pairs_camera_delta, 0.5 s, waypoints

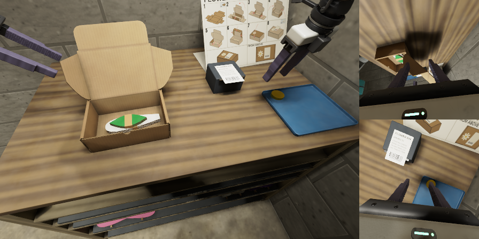R 325 -153 551, -10 48 87, 91 -32 28, 67. L -364 -161 472, 66 28 70, -22 -81 54, 66. Base. Head -3 50. Camera 1263, 0 -64 -77

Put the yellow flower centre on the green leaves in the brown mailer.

R: position x=+62 y=-9 z=+17 rotation rx=+0.4 ry=+7.1 rz=+7.5 | L: position x=+0 y=+0 z=+0 rotation rx=+0.0 ry=+0.3 rz=-0.3 grip=-1 | base forward=+0 left=+0 turn_left=+0.0 | head pan=+0.1 tilt=+0.0
